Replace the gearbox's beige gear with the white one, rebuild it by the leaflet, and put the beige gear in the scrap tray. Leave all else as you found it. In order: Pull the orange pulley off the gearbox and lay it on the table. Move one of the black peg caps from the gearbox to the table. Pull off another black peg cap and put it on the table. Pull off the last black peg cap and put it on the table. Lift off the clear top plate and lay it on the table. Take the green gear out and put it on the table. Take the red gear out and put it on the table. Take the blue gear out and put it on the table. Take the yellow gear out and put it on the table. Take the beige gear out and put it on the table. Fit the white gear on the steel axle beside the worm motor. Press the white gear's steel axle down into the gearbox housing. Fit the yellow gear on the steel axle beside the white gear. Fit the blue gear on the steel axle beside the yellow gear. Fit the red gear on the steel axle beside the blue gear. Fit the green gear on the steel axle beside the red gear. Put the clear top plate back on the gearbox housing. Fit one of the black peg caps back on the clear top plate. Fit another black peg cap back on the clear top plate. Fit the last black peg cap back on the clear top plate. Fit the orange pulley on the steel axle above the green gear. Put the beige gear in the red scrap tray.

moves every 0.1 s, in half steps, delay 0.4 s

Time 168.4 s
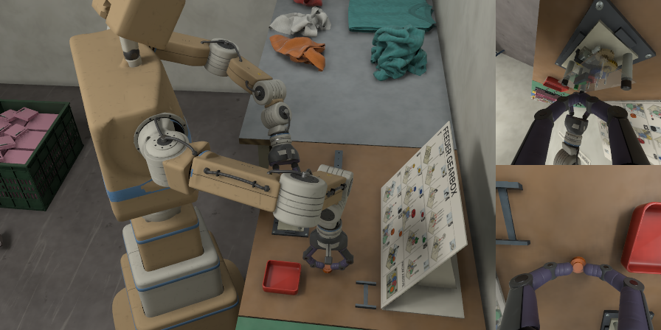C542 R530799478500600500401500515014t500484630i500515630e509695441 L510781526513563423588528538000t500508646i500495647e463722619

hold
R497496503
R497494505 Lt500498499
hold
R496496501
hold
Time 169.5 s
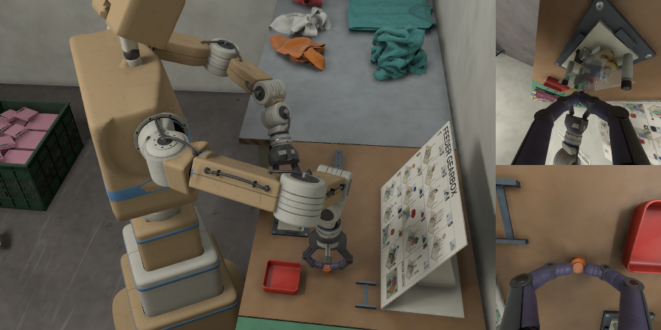C542 R530799478500600500401500515014t500484630i500515630e509696441 L510781526512563423588528538000t500509645i500495646e463722619

R498506501
R498496501
hold
hold
hold
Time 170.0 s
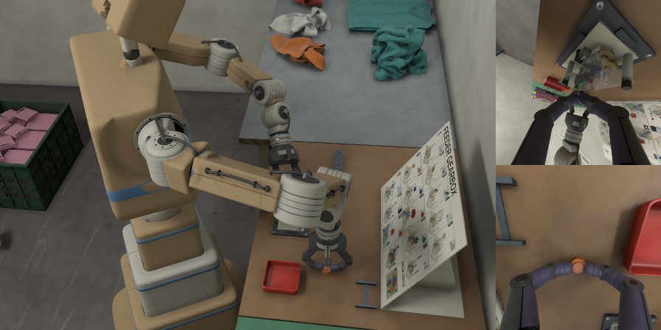C542 R530800478500600500401500515014t500484629i500515630e510696441 L510781526513563423588528538000t500509645i500495646e463722619

hold
hold
Rt500502499i500496498
Rt500501500i500499500
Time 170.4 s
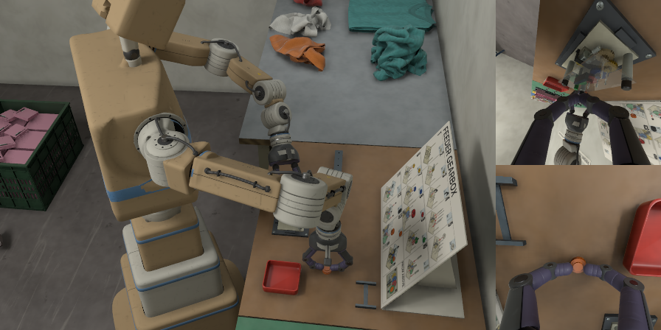C542 R530800478500600500401500515014t500484629i500515630e510696441 L510781526512563423588528538000t500509645i500495646e463722619

Rt500499500i500501500
Rt500497500i500503500
Rt500494500i500506500 Li500503498
Rt500491501i500509501
Rt500494501i500509501 Lt500498499i500503499
Rt500498500i500508501 Li500503499
Ri500506501
Ri500500501
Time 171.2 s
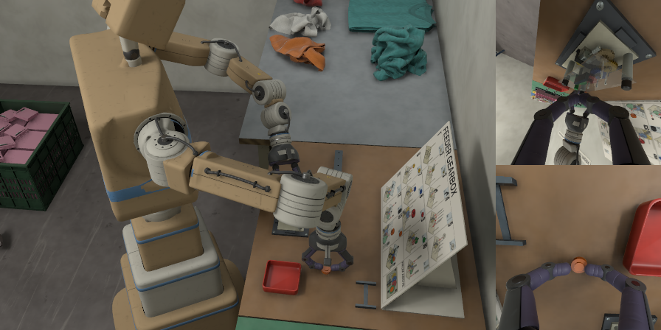C542 R530800478500600500401500515021t500480629i500518630e510696441 L510781526513563423588528538000t500509645i500495646e463722619

Ri500498500
Ri500497500
hold
hold
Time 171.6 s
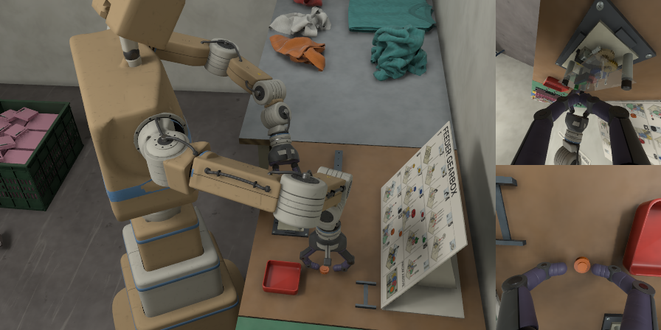C542 R530800478500600500401500515033t500476630i500526631e510696441 L510781526513563423588528538000t500509645i500495646e463722619

R492496502t500499501i500501500
R489496504i500501500
Rt500499500
hold
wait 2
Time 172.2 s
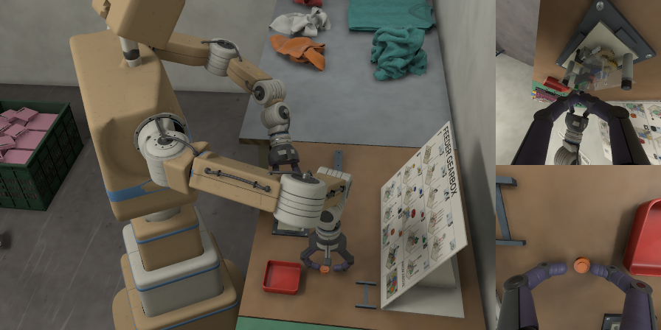C542 R529800478500600500401500515031t500476630i500524631e509696441 L510781526513563423588528538000t500509645i500495646e463722619

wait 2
R494478502500504500500 L496508501
R489458506500506500500t500505500i500495500 L496518501
R476450518500510500500 L496520501
R461456534500516500500t500505500i500495500 L496514501
R438458556500528500500i500495500 Li500504498
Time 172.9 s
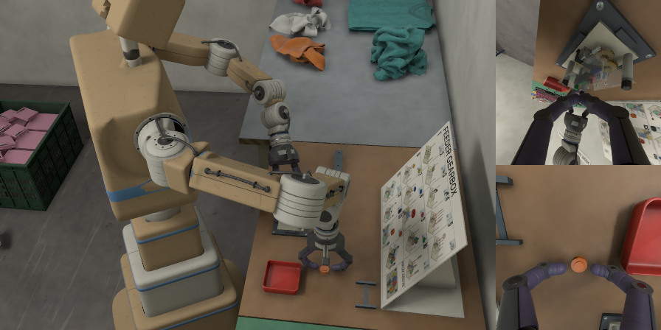C542 R529800479500600500401500515032t500475630i500524631e509696441 L510781526513563423588528538000t500509645i500495646e463722619

R419462573500536500500t500502500 Li500504499
R409464582500542500500t500502500e526486567 Lt500495498i500509496e501500496
R410464584501546502500t500500499i500496498 Lt500491496i500515492
R420466585501546502500t500506496i500487493
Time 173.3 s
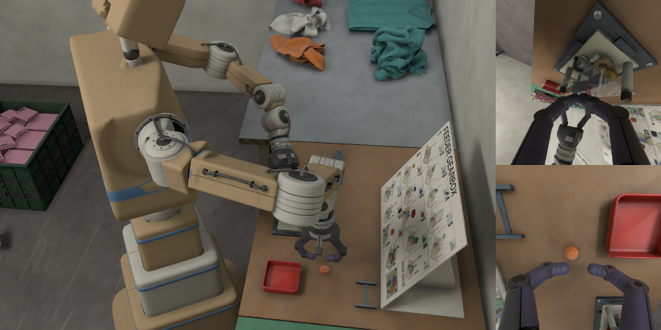C542 R525792482500600500403500522023t500480630i500520631e509693440 L510785526513563423588528537000t500508645i500495646e462724618

R438472581499540503500t500502499i500496498 L496500501t500498499i500505498
R465480579501534502500t500500501i500504502e510474594 Lt500500499i500502499
R491488575501528502500e503474579 Lt500501500i500502499
R510500564500520500500t500499502
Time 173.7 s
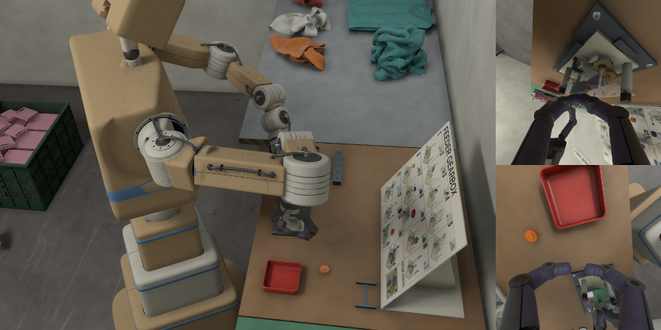C542 R508785498501600500413501549017t500482630i500516630e514690452 L510785526513563423588528538000t500508644i500496646e462724618

R515510552500514500500 Lt500496498i500508496
R513516534502510499500 Lt500492497i500513493
R505520515502508499500 Lt500492496i500513493
R499514503 Lt500499499i500504498
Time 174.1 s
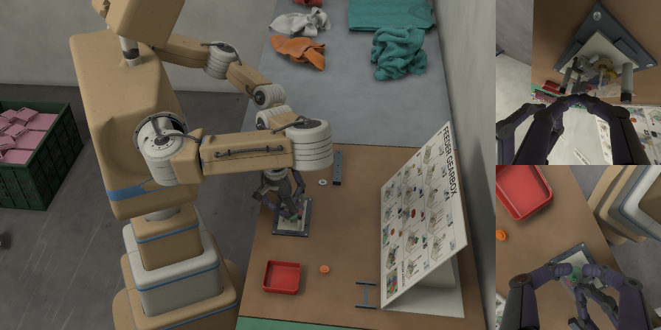C542 R500781514500600500427500569013t500484629i500514630e516686471 L510785526513563423588528537000t500508644i500495646e462724617

Lt500505502i500496502
Lt500505502i500496502
hold
Lt500503502i500499501
